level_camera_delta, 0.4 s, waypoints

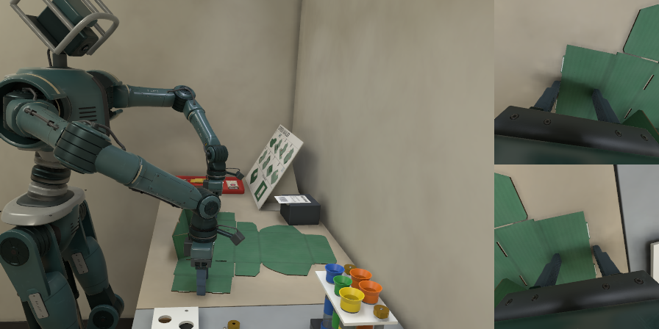R -83 539 936, 0 100 5, 0 5 -100, 61. L -89 538 1421, -1 100 -7, 1 -7 -100, 61. Base. Camera 1403, 1 24 97, 100 -5 0

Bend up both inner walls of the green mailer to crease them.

R501498507502500500499 L500497494499500500497 B500500500
